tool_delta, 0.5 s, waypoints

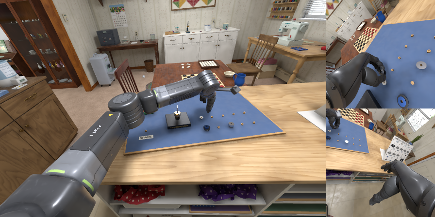R 410 194 66, 0 100 0, 52 0 86, 96, tips 15 -12 123, 21 106 124, 4 106 125, -13 107 122, -28 104 102. L 202 417 534, 0 100 0, -41 0 -91, 14, tips 16 -33 124, 24 -62 125, 7 -62 125, -9 -41 58, -21 -40 52. Base. Head 31 29. Camera 493, -5 59 80, 100 8 0

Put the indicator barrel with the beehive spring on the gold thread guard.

R500500499499500500500 L445531454500500499486t501489497i499506498m499505498r499499499l500499499 B500500500
